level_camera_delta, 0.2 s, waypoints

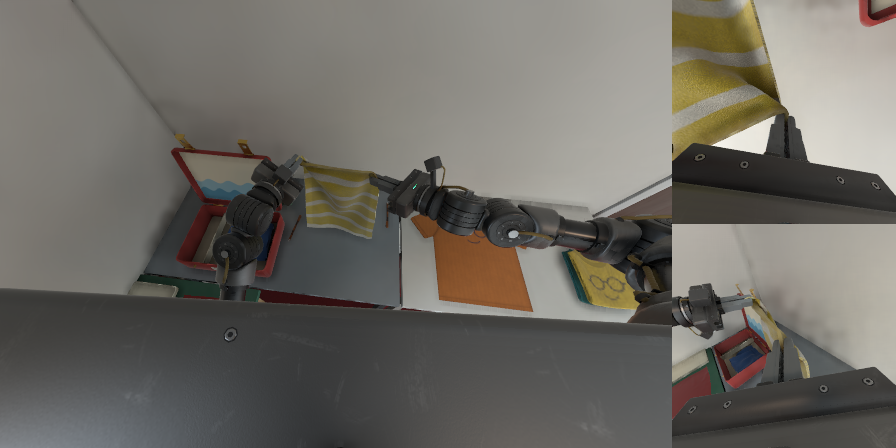R 101 442 370, -72 28 64, 66 -1 75, 3. L -107 442 436, 36 17 92, -78 -49 39, 3. Base. Head 3 61. Camera 862, 0 88 48, 100 0 0

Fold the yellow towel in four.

R492500477499500501497 L490501479500499500498 B500500500
